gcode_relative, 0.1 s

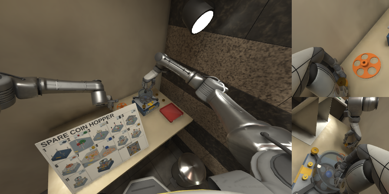R 708 -136 164, 1 1 -100, -21 98 1, 0, tips 18 47 131, 24 58 132, 6 61 133, -11 66 131. L 660 169 61, 0 0 -100, -100 -8 0, 17, tips 16 -34 134, 25 -67 136, 6 -68 135, -11 -61 131. Base. Head -10 44. Camera 134 -13 648, 71 -12 -70, -17 -99 0

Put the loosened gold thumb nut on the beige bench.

T2 G91 G1 X-6.1 Y17.0 Z-8.9 A-0.2 B0.2 C1.5 S2.5
T2 M100 (thumb) 0.0 -0.7 -1.0
